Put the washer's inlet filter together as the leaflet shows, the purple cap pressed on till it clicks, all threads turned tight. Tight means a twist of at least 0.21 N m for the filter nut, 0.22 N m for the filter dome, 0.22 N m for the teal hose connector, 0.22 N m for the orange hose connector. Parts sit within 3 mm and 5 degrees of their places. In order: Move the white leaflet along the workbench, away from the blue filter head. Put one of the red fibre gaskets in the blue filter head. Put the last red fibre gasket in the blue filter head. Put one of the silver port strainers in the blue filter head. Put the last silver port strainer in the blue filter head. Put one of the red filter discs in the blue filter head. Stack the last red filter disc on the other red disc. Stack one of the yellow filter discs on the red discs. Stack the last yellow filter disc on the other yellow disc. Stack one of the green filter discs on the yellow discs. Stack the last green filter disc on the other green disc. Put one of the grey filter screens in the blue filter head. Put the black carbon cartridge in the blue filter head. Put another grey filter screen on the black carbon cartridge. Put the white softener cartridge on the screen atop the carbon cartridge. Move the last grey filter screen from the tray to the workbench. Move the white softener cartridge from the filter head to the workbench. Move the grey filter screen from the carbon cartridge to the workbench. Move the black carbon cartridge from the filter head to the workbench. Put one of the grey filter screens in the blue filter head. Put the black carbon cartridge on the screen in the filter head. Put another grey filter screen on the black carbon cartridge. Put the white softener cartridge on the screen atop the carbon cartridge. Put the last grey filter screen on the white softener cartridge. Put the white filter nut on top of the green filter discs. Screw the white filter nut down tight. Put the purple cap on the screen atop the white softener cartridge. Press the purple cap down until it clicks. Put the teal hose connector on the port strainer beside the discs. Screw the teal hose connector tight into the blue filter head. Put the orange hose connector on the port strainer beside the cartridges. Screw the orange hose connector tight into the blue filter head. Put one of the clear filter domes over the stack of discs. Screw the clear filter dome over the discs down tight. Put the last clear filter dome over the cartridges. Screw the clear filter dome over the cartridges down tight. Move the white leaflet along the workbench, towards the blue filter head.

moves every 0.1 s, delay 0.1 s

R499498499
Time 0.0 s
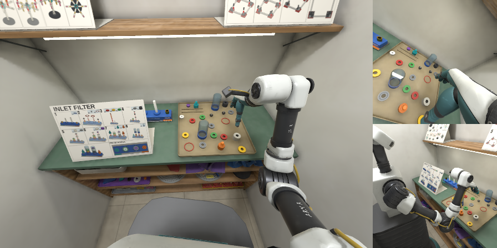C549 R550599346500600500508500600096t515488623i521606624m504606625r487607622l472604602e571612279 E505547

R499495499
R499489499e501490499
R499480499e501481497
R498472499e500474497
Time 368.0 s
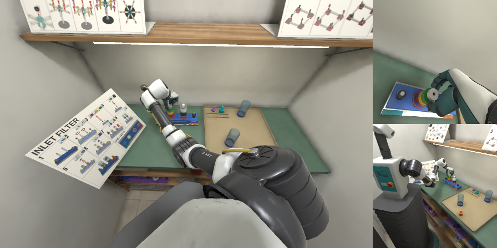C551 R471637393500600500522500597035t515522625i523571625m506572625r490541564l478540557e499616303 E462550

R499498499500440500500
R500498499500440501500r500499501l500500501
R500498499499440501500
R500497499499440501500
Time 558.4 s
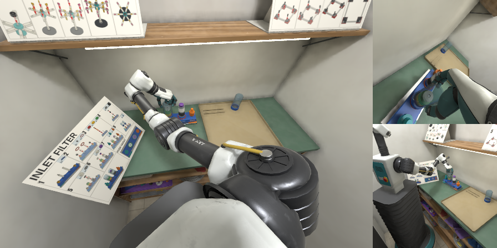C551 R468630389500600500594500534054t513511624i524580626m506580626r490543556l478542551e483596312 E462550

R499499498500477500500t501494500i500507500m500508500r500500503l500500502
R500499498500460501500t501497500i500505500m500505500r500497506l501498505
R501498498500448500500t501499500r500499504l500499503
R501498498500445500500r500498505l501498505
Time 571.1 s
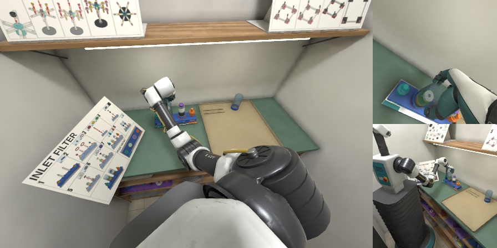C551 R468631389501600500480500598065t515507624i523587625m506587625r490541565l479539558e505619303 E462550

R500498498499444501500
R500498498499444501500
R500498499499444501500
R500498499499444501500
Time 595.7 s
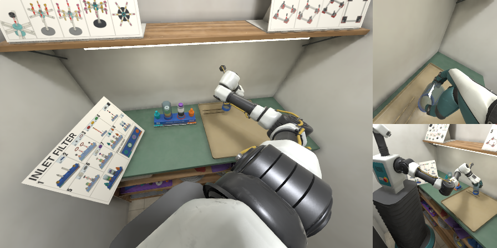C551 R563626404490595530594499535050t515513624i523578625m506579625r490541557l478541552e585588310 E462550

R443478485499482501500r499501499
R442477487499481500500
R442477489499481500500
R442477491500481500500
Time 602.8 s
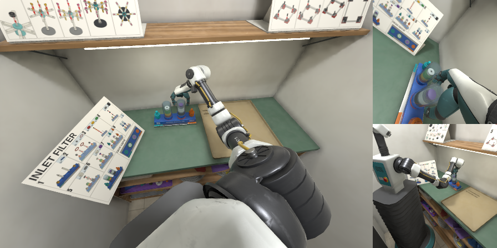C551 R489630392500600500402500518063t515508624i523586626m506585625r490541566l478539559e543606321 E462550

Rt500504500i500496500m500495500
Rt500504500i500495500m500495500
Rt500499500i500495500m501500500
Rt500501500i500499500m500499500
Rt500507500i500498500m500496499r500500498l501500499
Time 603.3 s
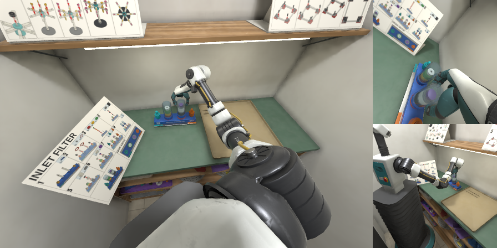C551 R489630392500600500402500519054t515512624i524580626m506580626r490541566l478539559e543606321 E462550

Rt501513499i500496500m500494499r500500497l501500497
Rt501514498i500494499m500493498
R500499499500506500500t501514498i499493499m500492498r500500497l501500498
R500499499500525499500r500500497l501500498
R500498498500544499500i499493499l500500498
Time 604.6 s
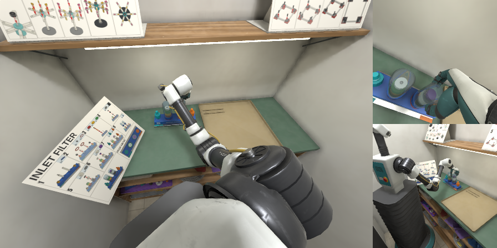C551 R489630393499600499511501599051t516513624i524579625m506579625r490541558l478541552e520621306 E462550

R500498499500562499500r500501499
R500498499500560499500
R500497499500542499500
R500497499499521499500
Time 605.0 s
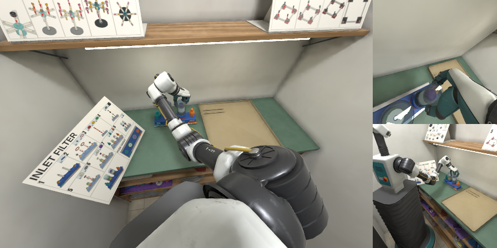C551 R490630393499600500580501559051t515513624i524579625m506578625r490542556l478541551e502612310 E462550

hold
R500497498
hold
Rt501509500i500497500m500496500
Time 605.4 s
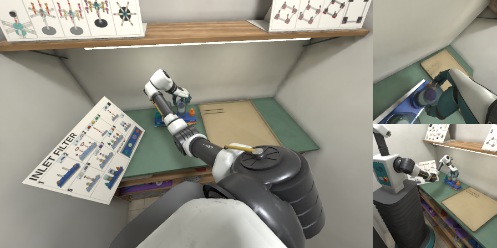C551 R490630392500600500590500544051t515513624i524579625m506578625r490543556l478541551e499608312 E462550

R500497499500498500500t500501500i500499500m500499500
R500498499500497500500t500498500i500502500m500502500
R500498499500495500500t500496500i500504500m500504500
R499499498500486500500t500494500i500507500m500507500r500499501l500499501
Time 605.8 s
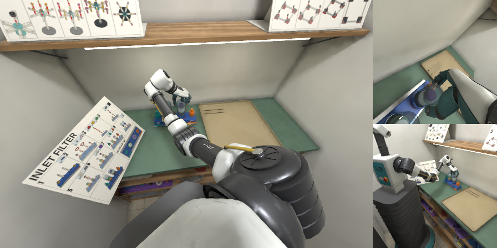C551 R489630392500600500589500546054t515511624i524580625m506580625r490543556l478541551e499608312 E462550

R500499498500467500500m500506500r500497503l501497503
R500500498500450500500t500498500r500498506l501498505
R501498499501441500500t500501500
R500498498501440500500r500500503
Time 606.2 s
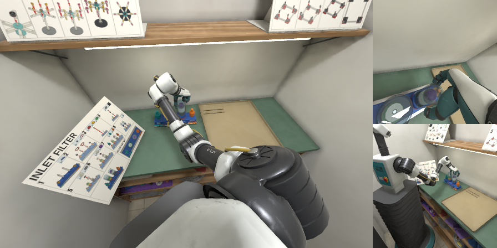C551 R490630392500600499557501582065t515506624i524586625m506586625r490540561l479539555e506615308 E462550

R500498499500441500500r500500502l500501503
R499498499500441501500r500500502
R499498499500441501500r500500502l500500503
R499498498500440501500r500500502
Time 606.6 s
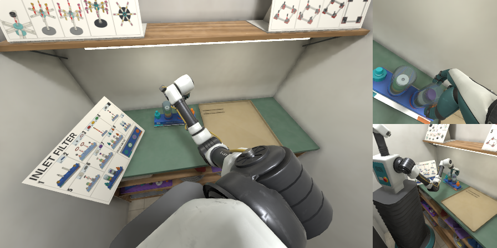C551 R489630393501600500470500595064t515507624i524586625m506586625r490540564l479540558e531620308 E462550

R500498498500440501500r500500502
R500497498499441501500
R500497499499441501500
R499497499499449502500
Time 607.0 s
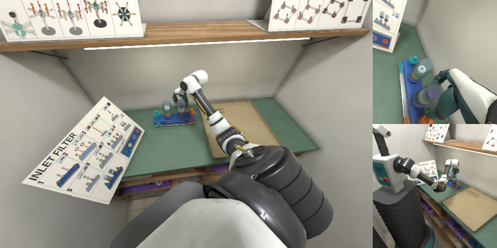C551 R489630392502600500415501553064t515507624i524586625m506586625r490540566l479539559e543613315 E462550

R499497499500468502500
hold
hold
hold
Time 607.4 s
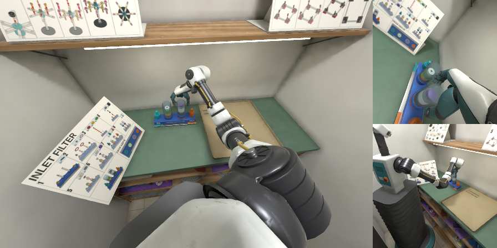C551 R489630392500600501402500518064t515507624i524586625m506586625r490540566l479539559e543607321 E462550

hold
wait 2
R500499499
R500499499
R500499499
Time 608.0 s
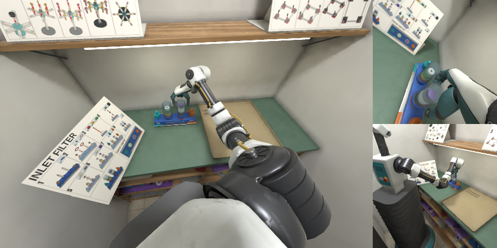C551 R489630392500600500402500519064t515507624i524586625m506586625r490540566l479539559e543606321 E462550

hold
hold
Rt500505500i500495500m500495500
hold
Ri500495500m500495500
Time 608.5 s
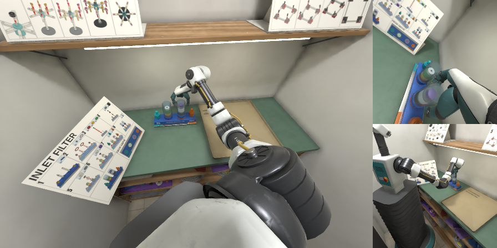C551 R489631393500600500402500519057t515511624i524583625m506583625r490540566l479539559e543606321 E462550

Rt500504500i500495500m500495500
Rt500504500i500499500m500495500
Rt500504500m500499500
Ri500498500m500499500
Rt501508499i499495500m500496499r500501498l500500498
Rt501512498i499492499m500493498r500500497l501500497
hold
R500498498500506500500t501513498i499491499m500492498r500500497l501501497
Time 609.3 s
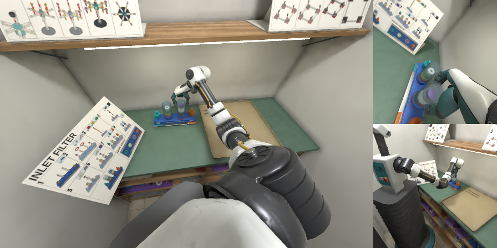C551 R489631393500600500402500519051t515514624i524580625m506579625r491540563l479539557e543606321 E462550

R500498498500525500500m500493499r500500497
R501498499500544499500t501513499l500500498
R500498498500555500500r500500497l500500498
R500498499500558500500
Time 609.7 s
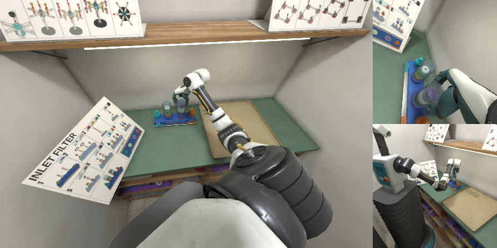C551 R489631393500600500416501554050t515514624i524580625m506579625r491540560l479540554e545610317 E462550

R499498499500559500500r499501497l500501498
R499498499500559499500
R499498499500560499500
R500498499500561499500i500493500r500501499l500501499
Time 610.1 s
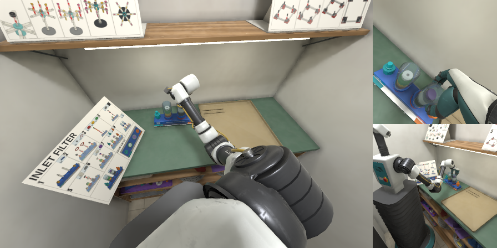C551 R489631393499600499490501599050t515513624i524579625m506578625r490541557l479541552e526621307 E462550

R499498499500562499500
R499498499500561498500
R499498499500561498500i499494499m500495499r500501499
R499498499500560499500
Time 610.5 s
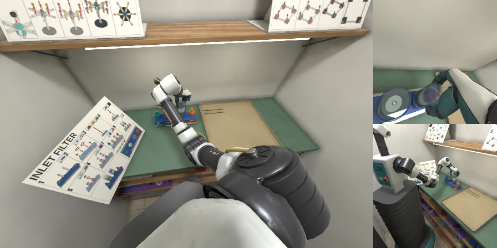C551 R490631393499600500559501581050t514513624i524578626m506578625r490542557l478542551e510618307 E462550

R499497499500543499500
hold
Rt505515498r500501499
hold
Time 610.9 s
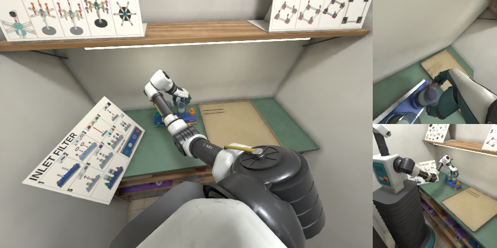C551 R490631392500600500590500544050t513513624i524579625m506578625r490543556l478542551e499609312 E462550

hold
R500498500t502509499i499496499m500497499
R500498500500498500500t499501500i500499500m500499500
R500498500500496500500t499498500i500502500m500502500
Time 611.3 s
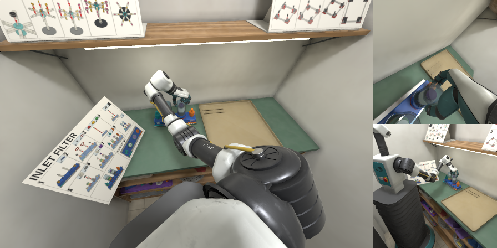C551 R490631392500600500590500544051t514513624i524579625m506578625r490543556l478542551e499609312 E462550

R500498500499490500500t499496500i500504500m500504500
R500499499499472500500t500494500i500507500m500508500r500499502l500499501
R500499499499454501500t501495500r500497503l500500503
R500499498500443501500t502498500r500498506l500499504
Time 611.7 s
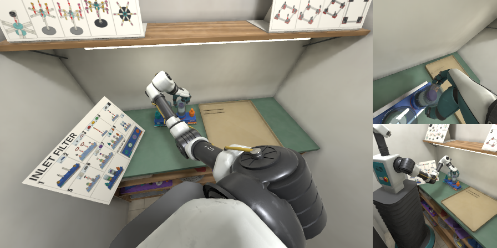C551 R490631393500600499570501572064t513506624i524586625m506585625r490542557l478541552e505614308 E462550

R500497498501440500500r500499504l501497504
R500498498501440500500t501501500l501498504
R499498499500441500500r500500502l501499504
R499498499500440501500
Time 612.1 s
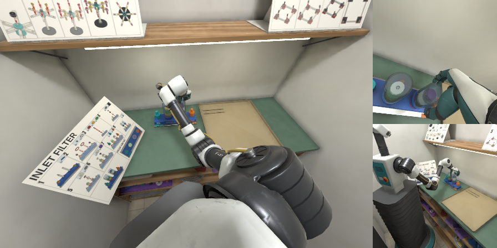C551 R490631393501600500496500600065t515507624i524586625m506587625r490541562l479539558e523621307 E462550

R499498499500440501500r500500502
R499498498499441501500r500500502l500500501
R499498498499440501500r500500502
R500497498499441502500r500500502
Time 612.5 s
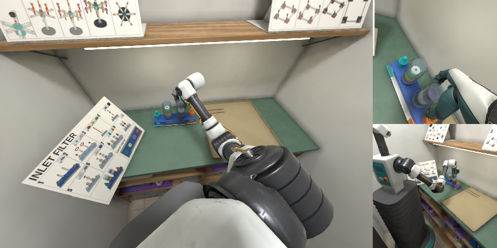C551 R489631393502600500425501566065t515507624i524586625m506587625r490540565l479539560e542614314 E462550

R500497499499445502500
R500497499500462502500
R499497499
hold
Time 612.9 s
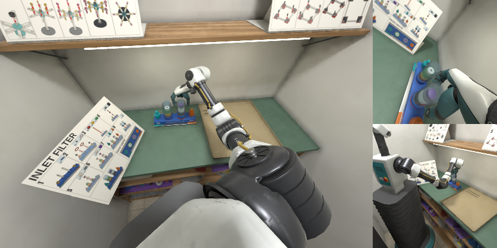C551 R489631392500600501402500519065t515507624i524586625m506587625r490540566l479539560e543607320 E462550

R500497498499500500500
hold
hold
hold
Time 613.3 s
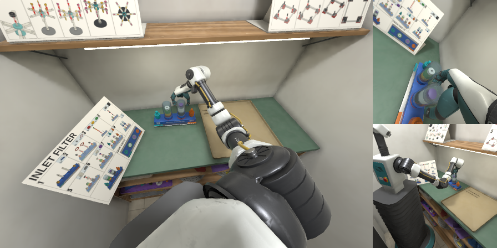C551 R489631392500600500402500518065t515507624i524586625m506587625r490540566l479539560e543606321 E462550

Rt500505500i500495500m500495500
hold
Rt500505500i500495500m500495500
Rt500504500i500495500m500495500
Rt500504500i500495500m500495500
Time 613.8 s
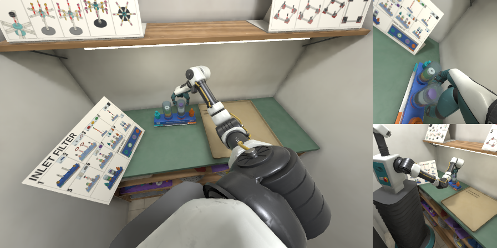C551 R489631392500600500402500518055t515512624i524581625m506582625r490540566l479539560e543606321 E462550

Rt500499500i499500500m501500500
Rt500504500i500498500m500498499
Rt500510499i500496500m500496499r500500497l500500498
Rt501514499i500494500m500494499l501500497
Rt501512499m500494499r500500497
R500498499500509500500t501513499i499492499m500492499r500500497l501501497
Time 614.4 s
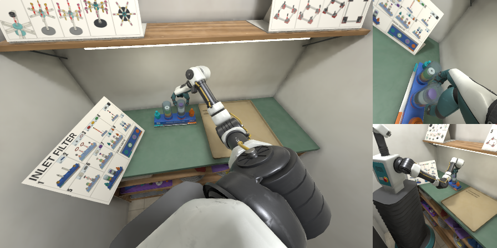C551 R489631392500600500402500518051t515514624i524580626m506580625r490540563l479539558e543606321 E462550

R500499499500529500500
R500499499501547499500r500500497l500500498
R500499498501555499500t500513498r499500497l500500498
R500499499501558500500
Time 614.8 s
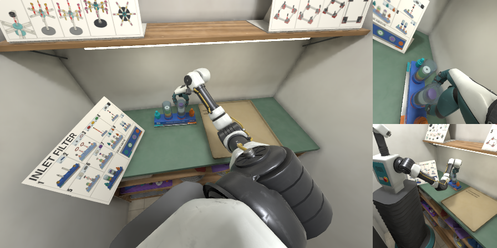C551 R489631393500600500418501557051t516514625i524580625m506579625r491540560l479540555e544614314 E462550

R500499499500560500500r500501498l500501498
R500498499500559500500
R499498499500560499500
R499498499500562499500r499501499l500501499
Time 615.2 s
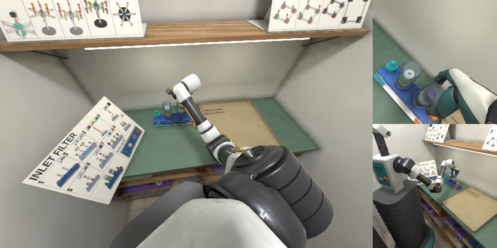C551 R489631393499600499474500596051t515514624i524579625m506579625r490541558l479540553e531620308 E462550

R499498499500561498500
R500498499500562498500
R500498499500561498500m500495499r500501499l500501499
R500498499500558499500
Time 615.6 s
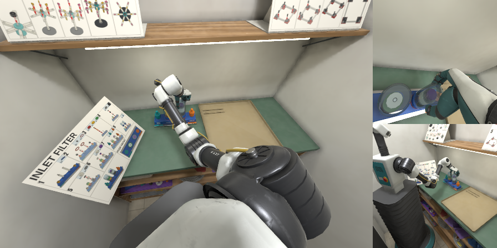C551 R490631393499600500562501579051t514513624i524578625m506578625r490542557l478541552e505615309 E462550

R500497499500539499500
R500497499500518499500t504515499i499495500
hold
hold
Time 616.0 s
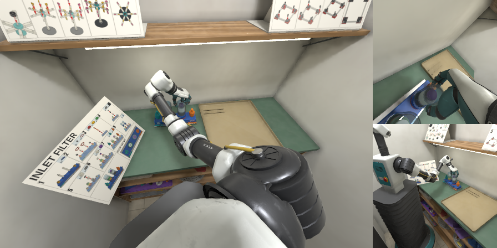C551 R490631393500600500590500544051t514513624i524578626m506579625r490543556l478542551e499608312 E462550

hold
R500498500500499500500t501507499i500497499m500497499
R500498500500497500500t499500500i500499500m500499500
R500498500499495500500t499498500i500502500m500502500
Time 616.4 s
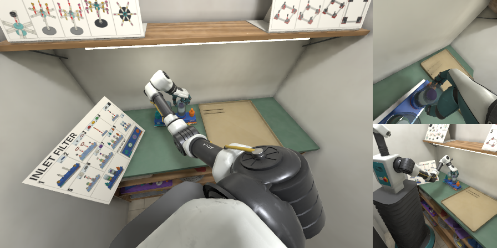C551 R490631393500600500590500544052t514512624i524578625m506579625r490543556l478542551e499609312 E462550

R500498499499490500500t500496500i500505500m500505500
R500499499500473500500t500494500i500508500m500508500r500499502l500499501
R500499498500454500500t501495500r500497503l501498505
R500498498500443500500t501499500i500503500m500503500r500498506l500499503
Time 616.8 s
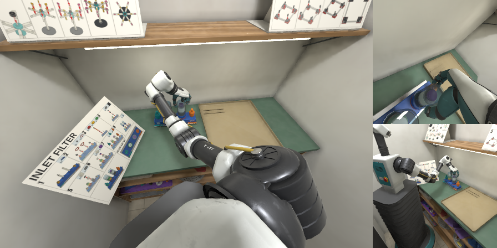C551 R490631393500600500581500558061t514508624i524583626m506584625r490542556l478542551e502611310 E462550

R500497498500440500500r500499504l501498505
R500498499501440501500r500500503l501499504
R499498499501440501500r500500502
R499498498500441501500r500500502
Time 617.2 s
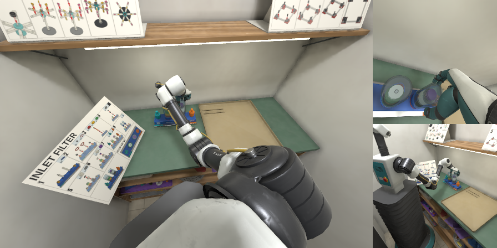C551 R490631393501600500516500599065t515507624i524586626m506587625r490540562l479539557e518621306 E462550

R499498498500440501500r500500502l500500502
R499498498500439501500r500500502
R500498498499439501500r500500502
R500497499499441501500
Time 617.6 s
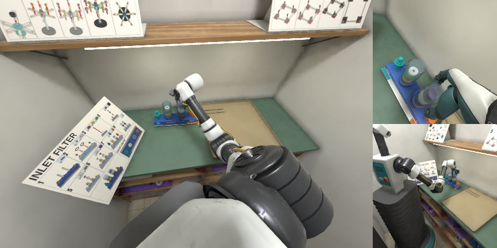C551 R489631393501600500440501580065t515507624i524586626m506587625r490540565l479539559e540617311 E462550

R500497500499445501500
R499497499500462502500
R499497499500483502500
hold
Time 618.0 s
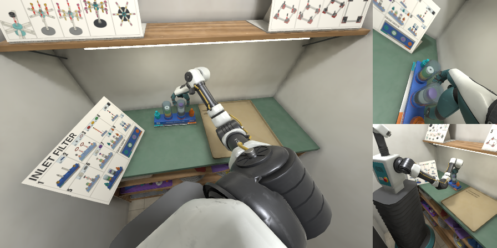C551 R489631393501600500402501522065t515507624i524586626m506587625r490540566l479539560e543607320 E462550

hold
hold
hold
Rt500505500i500496500m500495500
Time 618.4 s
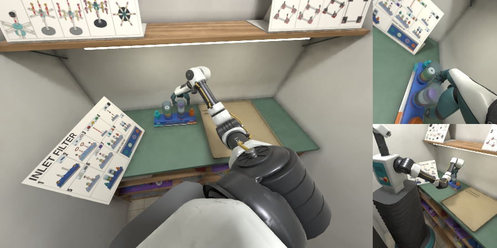C551 R489631393500600500402500519065t515507624i524586626m506587625r490540566l479539560e543607321 E462550

hold
Rt500505500i500496500m500495500
Rt500504500i500495500m500495500
Rt500504500i500495500m500495500
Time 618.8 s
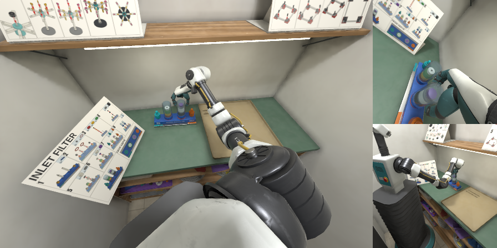C551 R489631393500600500402500519054t515512624i524581626m506581626r490540566l479539560e543607321 E462550

Rt500504500i500499500m501500500
R500498498t500503500i500499500m500498500
Rt500508499i500496499m500496498r500501498l500500498
R500498498500502500500t501513498i499493499m500493498r500500497l501500497
R500498499500518500500r500500497
R500498499500539499500t501513499i499492500m500492499r500500497l501501497
R500498498500553499500r500500497
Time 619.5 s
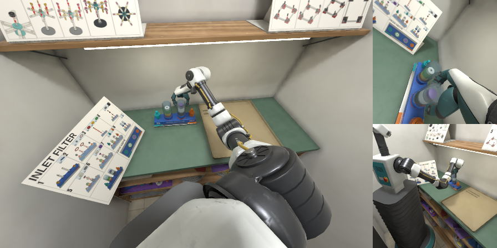C551 R489631392500600500404500526051t515514624i524580625m506579625r490540563l479539557e544608320 E462550

R499498498500557500500r500500497l500500498
R499498499500558500500i499493499r500500497l500500498
R499498499500559500500
R499498499501560499500t502514498r500501497l500501498
